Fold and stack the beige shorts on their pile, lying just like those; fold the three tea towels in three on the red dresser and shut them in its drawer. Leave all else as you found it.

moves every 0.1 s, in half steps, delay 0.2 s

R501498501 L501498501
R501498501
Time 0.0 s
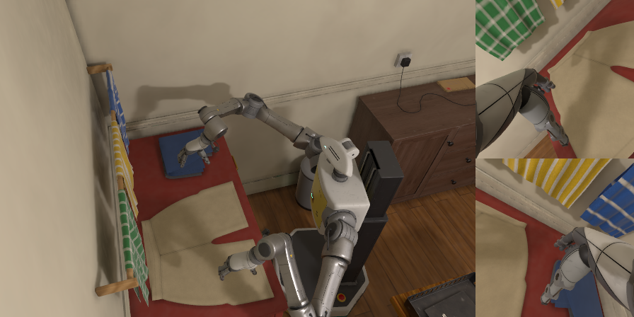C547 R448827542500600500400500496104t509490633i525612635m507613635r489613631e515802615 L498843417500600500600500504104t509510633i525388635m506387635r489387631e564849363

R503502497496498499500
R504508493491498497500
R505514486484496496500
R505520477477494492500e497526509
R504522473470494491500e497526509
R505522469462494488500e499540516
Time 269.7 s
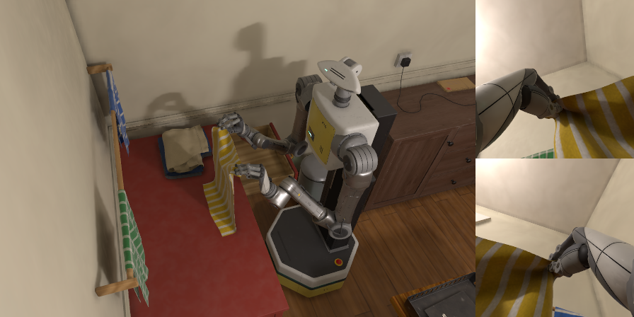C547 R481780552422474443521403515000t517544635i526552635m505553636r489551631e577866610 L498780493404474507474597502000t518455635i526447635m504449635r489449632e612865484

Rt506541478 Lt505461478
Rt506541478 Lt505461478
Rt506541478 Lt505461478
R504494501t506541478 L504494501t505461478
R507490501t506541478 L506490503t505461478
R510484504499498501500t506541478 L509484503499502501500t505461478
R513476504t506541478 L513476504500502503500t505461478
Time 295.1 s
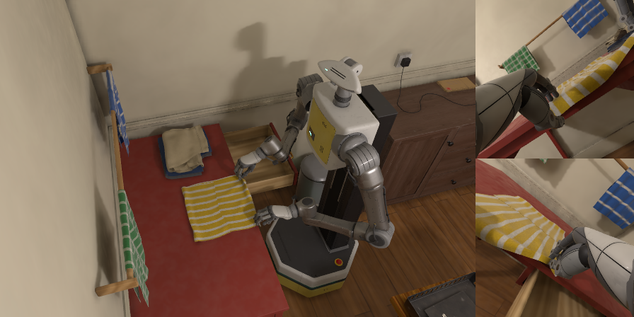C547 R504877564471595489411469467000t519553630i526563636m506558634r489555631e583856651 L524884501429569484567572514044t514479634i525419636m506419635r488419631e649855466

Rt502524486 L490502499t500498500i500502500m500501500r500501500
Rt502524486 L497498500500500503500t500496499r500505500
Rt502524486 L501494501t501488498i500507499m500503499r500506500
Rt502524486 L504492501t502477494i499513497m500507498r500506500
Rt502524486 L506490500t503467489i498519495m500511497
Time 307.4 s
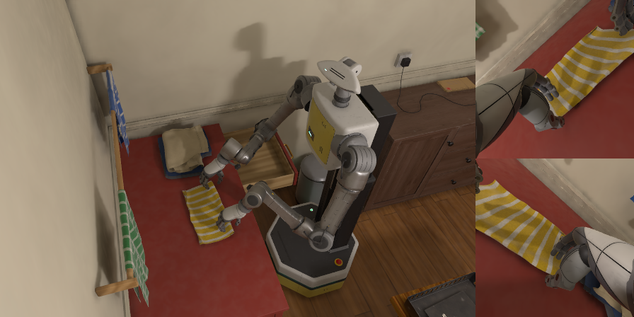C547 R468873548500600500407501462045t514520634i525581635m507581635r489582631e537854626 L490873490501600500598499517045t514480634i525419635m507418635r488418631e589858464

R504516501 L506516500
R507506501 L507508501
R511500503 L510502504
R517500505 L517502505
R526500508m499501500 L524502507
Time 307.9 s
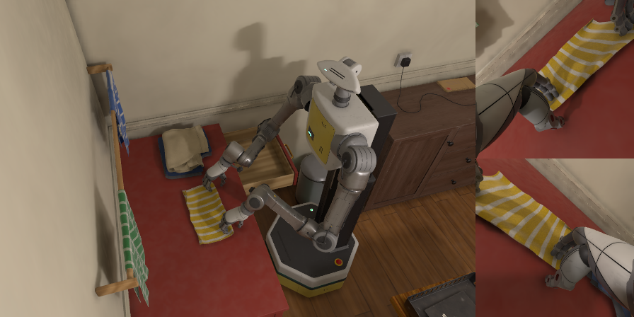C547 R471879548501600501407501462045t514520634i525581635m507581635r489582631e541855627 L492878491501600500598499517045t514480634i525418635m507418635r488418631e593858464

R533500509 L528502508m499501500
R536500509 L533502509
R534500511 L533502509
R531500508 L528502508
R520500505m500499500 L517500505i500501501
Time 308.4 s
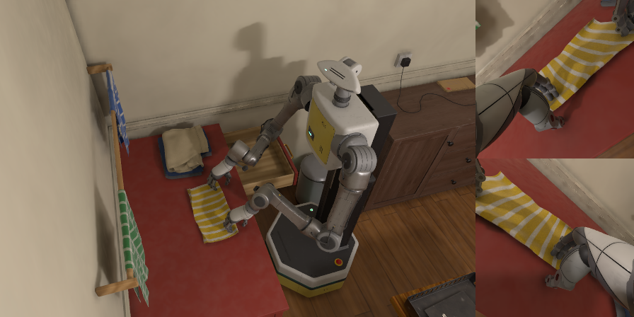C547 R477879550501600500407501463045t514520634i525581635m506582635r489582631e546857629 L497878492501600500598499517046t514480634i525418635m506418635r488418631e598859465

Lm500502501
L503502500
Rm501499501
L504502501m500501500
R507500504 L507502504
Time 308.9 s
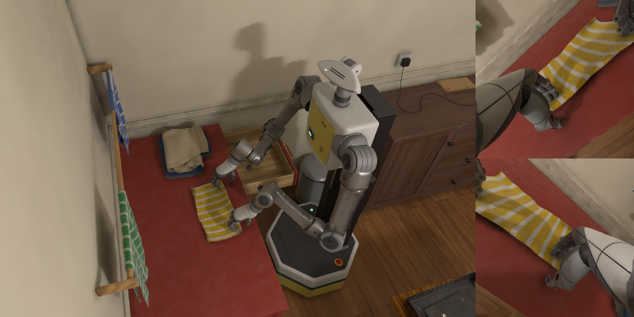C547 R481879552501600501407501462045t514520634i525581635m506582635r489582631e549858631 L501878493501600500598499517045t514480634i525419636m506419636r488418631e601860465

R516500507 L513502507i500501500
R524500509m500499500 L521502509i500501499
R533500509 L529502511
R540502510 L533502509i500500499m501500499
R543502510 L536502509
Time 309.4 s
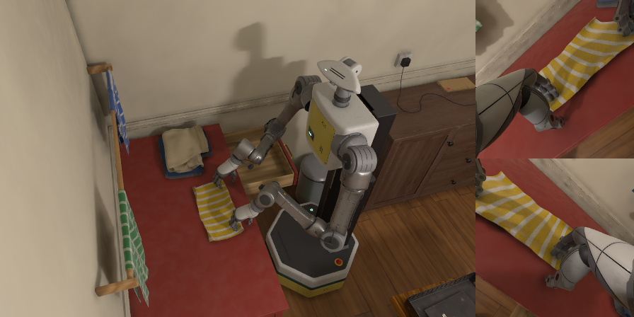C547 R484878553501600501407501463045t514520634i525581635m507582636r489582631e551858632 L503878494501600500598499517045t514480634i525419636m506419636r488418631e602860466

R543500510e524502518 L537502511
R541500512 L537502511
R538502512 L533502509
R537502511t500501500i500499500m500498500r500498500 L530502506t500499500r500502500
R528502508499500504500t500503500r500496500 L526504505499500504500t500497499m499500500r500504500
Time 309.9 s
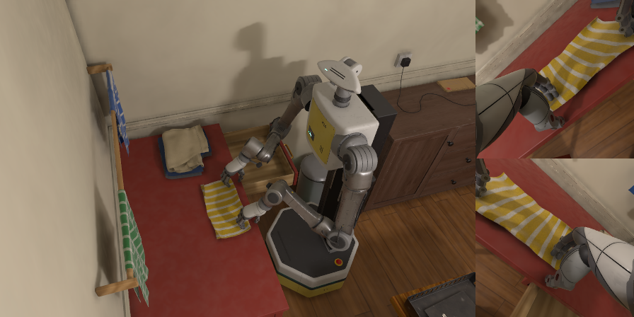C547 R494878556501600500407501463045t514520634i525581635m507581636r489582631e558859636 L512879497501600500598499517045t514480634i525419635m507419635r488418631e610862467

R523506505495500511500t501510499i500495499m500496499r500494500 L523506505499500513500t501490498i500504500m499502500r500505500
R520508505492500520500t500502500i500498500m500497500r500498500 L520506505496500521500t500497500i500502501r500502500e556498493
R517508505489500526500t500503500i500498500r500498500 L520508505495500528500t500498501i500504501m500504501r500503500
R517508505487500531500t501512497i499492499m500495499r500497500 L518510504494500533500i500504500m500504501
R517510505487500534500t500501500i500498500m500498500 L517510505494500535500t500497500i500507499m500504500r500504500
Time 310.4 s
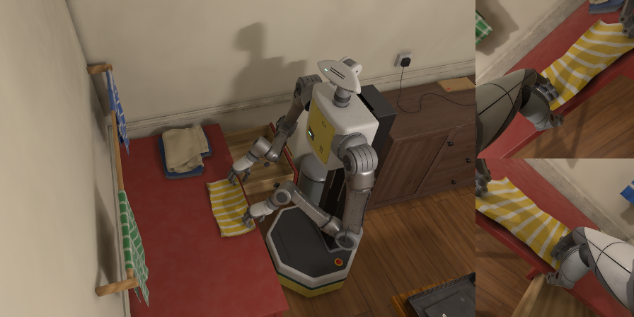C547 R501879558492600497408492463035t515527633i525578635m507579635r489577631e569860641 L517879498492600499598508517037t515473633i525420635m506419635r488422631e620862467

R516510504487500534500t500500501i500497501m500495500e576490528 L516510504494500535500m500505500r500503500
R514508503485500533500t499500500i500499500m500499500r500497500e571488521 L516510504495500534500t500495499i500503499m500502499r500504500
R514506503487500531500t501516496i499491498m499495499 L513508504496500533500t501484496i499508498m500504499r500503500
R514506503489500529500t500500501i500498500m500498500r500497500 L513506504496502530500t500499500i500502500m500503500r500503500
R514504503491498524500t500499502i501498501m500496501r500496500 L514504505496502527500t500500501i500502501m500504501r500504500
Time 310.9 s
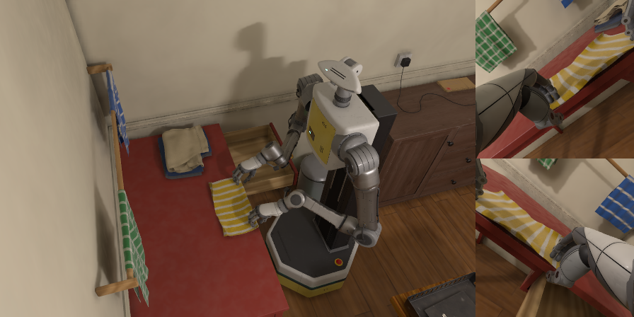C547 R503881558464592486414461466030t515529634i525574635m507575635r489573631e588858648 L520881499462592493591539516030t515472634i525426635m506424635r489426631e641859471

R511502503491498521500t499496503i501499502m500496501r500495500 L513502504496500524500t499503502i500501501m500504501r500505500e543490533
R510498501490500519500t500502500i500496500m500495500 L510500501496500521500i500503501m500505500
R510500501492500517500t501505500i500494500m500494500r500496500 L509500503496500518500t501497500i500505500m500506499r500504500
R510500501495498514500i500495500m500494500r500497500 L509500503497500514500t501496500i500505500m500506500r500503500
R507498501496498510500t501507498i500496499m500498499r500495500 L509498503500502511500i500506500m500505500r500504500
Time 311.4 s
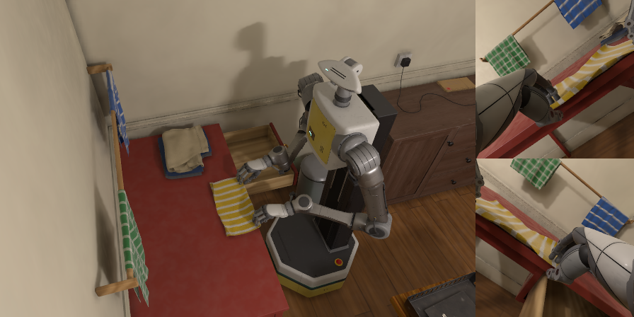C547 R506881559445581478425441470019t516534635i525569636m506569636r489567631e603856647 L522881500442581489579559514021t516467634i525430635m506430636r489433631e653857480

R506496503495500511500t502519493i498489496m500494497r500494500 L506496503499502513500t501497500i500506500m500505500r500504500
R507498501493500516500t500501500i500497500m500497500r500498500 L504496501496500516500t501496500i500506500m500505500r500504500
R506496500t499498502i500498501m500497501r500496500 L504496501499500510500i500506500m500505500r500505500e506498494
R503494500499498501500t499494503i501499501m500498501r500495500 L504494501t501496500i500506500m500505500r500506500
Rt500500501i500496500m500495500 Lt501496500i500507499m500506499r500506500
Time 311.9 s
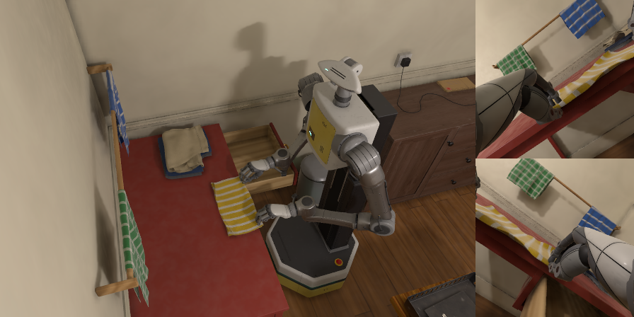C547 R507880559436572474433431473000t518547631i524559634m507562634r489561631e607854649 L524880501432572487571569512008t516462634i525438636m506438635r489438632e657855481

Rt501503500i500495500m500495500r500494500 Lt501495500i500507499m500506500r500506500
Rt501504500i500496500m500495500r500495500 Lt501494500i500507499m500506500r500505500
R500498500i500495500m500495500 Lt500498499m500507499
Rt501504500i500495499m500495500 Lt502482494i497510496m500507496
Rt501504500m500496500 Lt504466486i495517493m499511494
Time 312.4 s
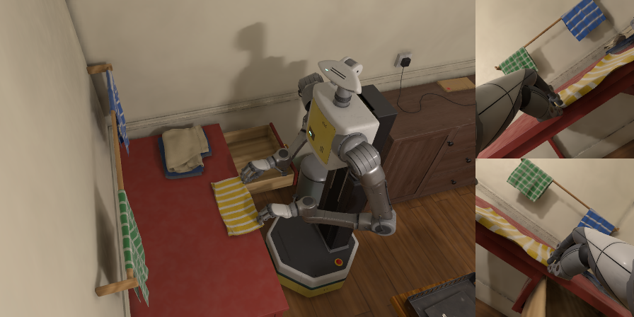C547 R508880559435572473434430473000t517543634i525556636m507557635r489554632e607854649 L524879501431571488570570512002t516461636i526444636m506443637r489447632e658855481

Rt501505500 Lt506455478i493523489m499514492
Rt501507499 Lt506457478
Rt501513496i498493498m499495498 Lt506458478i497524488
Rt503526489i496486494m499491495 Lt506458478
R499500499t505538480i493478490m499487493 Lt506458478
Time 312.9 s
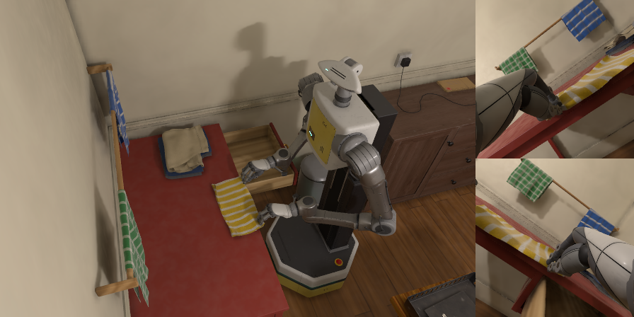C547 R508879559435571473434430473000t517544636i526554636m507553636r489552632e607854649 L524879501431571488570570512000t517459635i524447635m509445636r489449632e658855481

Rt505540478i493477489m499487493 Lt506458478
Rt505539478 Lt506458478
R500500500t505537479i492478489m500495497 Lt506458478
Rt505536479 Lt506458478
Rt505536479 Lt506458478
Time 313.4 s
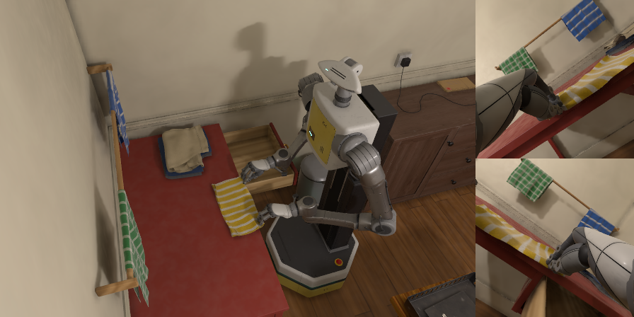C547 R507880559435571473434430473000t518549634i526554636m505543632r489552632e607854649 L524879501431571488570570512000t517459635i525447635m509445636r489449632e658855481

Rt504534480 Lt506458478
Rt504530483i493479490m500500499r500501500 L499502499500500497500t505462481i495520490m497512493r500499500
R500500500501500499500t501514493i497492497m500508502r500506500 L501502499t502478491i498508496m497504496r500494500
R500500500503502494500t500501499i498496498m501510503r500504500 L501500499501500496500t501492497i500497500m497500498
R499498499504502490500t498490501i499502499m501513504r500507500 L500500497503500491500t500502499i501489501m497495499r500492500
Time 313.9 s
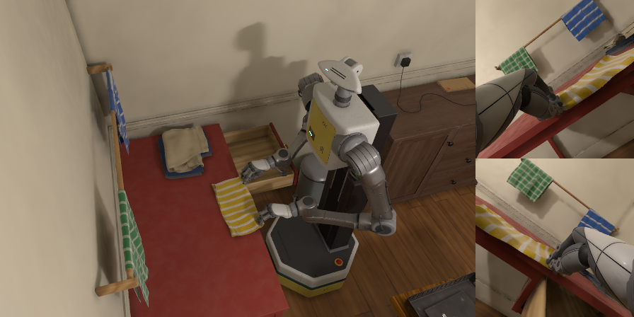C547 R507880559435571473434430473000t519551633i527555636m506543631r489552632e607854649 L524879501431572488571570512000t517459635i525447635m510445636r489448632e658855482

R491496497505500486500t499493502i498500499m501511505r500501500 L498498496503498486500t500499500i500497499m498500499r500497500
R484496493508500480500t498491501i499502499m501512504r500504500 L496496496502498480500t500503500i499496499m499497499r500495500
R480498492509500476500t499493502i499500500r500502500 L494500497504500476500i499499499r500497500
R483504492511500471500t498490501i500503499m500511503r500505500 L493506499504500473500t499506500i500495500m500494500r500494500
R489512495512500473500t499493502i499502500r500502500 L496510499504500473500t500503500i500498501m500497501r500498500
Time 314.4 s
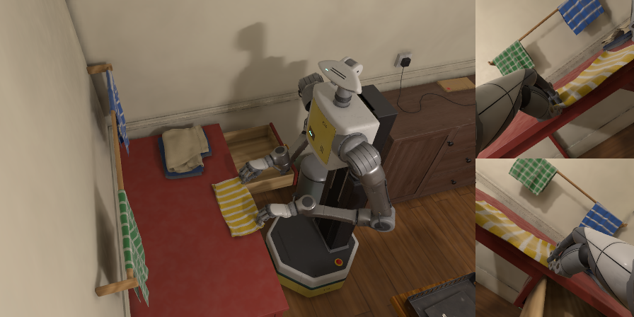C547 R506880559443579477426439471000t518548633i526559636m506550632r489558631e607856645 L524879500439579489577562514002t517458634i525440635m506441635r489440632e658856486

R493520496512500476500t498488502i500506500m500510502r500504500 L497512500502500474500t499505500i500495501m501494501r500495500
R496522496508502483500t497482502i499510500m500514502r500507500 L500512500501500482500t499507499i500492500m501491501r500493500
R500522494504502493500t496474503i500515500m500519503r500510500 L503514497t498509500i500488500m501486501r500490500
R506522494501500499500t494466503i499518500m500522502r500510500 L503512494501500499500t498510500i500483500m500482501r500487500
R513520495500500500500t493459503i499520499m500526502r500511500 L503510491500500503500t498510500i500480500m500478501r500484500
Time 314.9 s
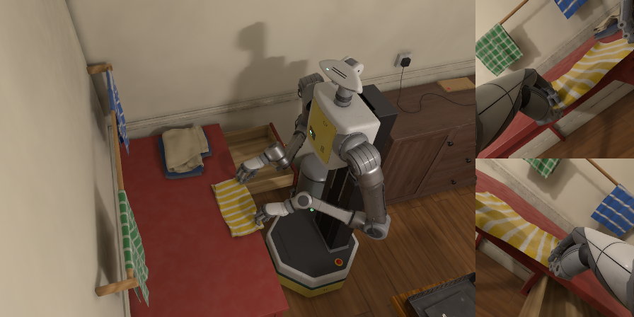C547 R505880558461591484416458466000t518548631i525563635m506562633r489564631e595858645 L525881500457590492589544515015t516466634i524435635m507435634r489433631e650858478

R513512495500502503500i499514499m500524501r500511500 L503508489t499508500i500480499m500478501r500484500
R517506494497500503500t500498500i500508500m500516501 L505506489500498503500i500486499m500485500r500492500
R520502497497500503500t501509500i501498501m500508500 L510500493i500498500m500495500r500501500
R521498498t502511501i501494502m500493501 L513498495i500507501m500507501
R516498498i501494501m500487500 L508498497500500503500i500509501m500510501
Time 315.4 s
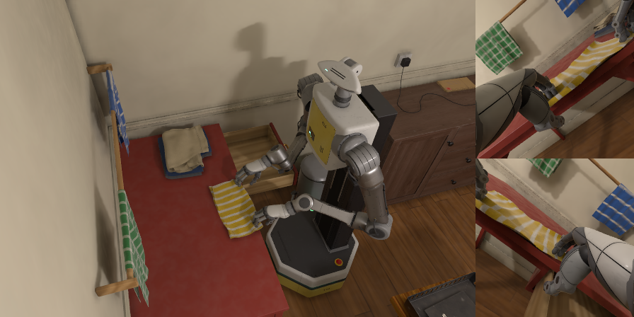C547 R508883556460590484416457466066t512509633i524588634m506593635r489581631e600858644 L526883499456589492588545515054t514479634i525410634m507408634r489413631e653857478

R510500498m500487500 L506500497m500509501
R507502498t500501500i500497500 Lm500505500
Rm500495500 Lm500504500
R501502499500500500500m500495500 Li500502501m500505500
R500502500i500498499m500494500
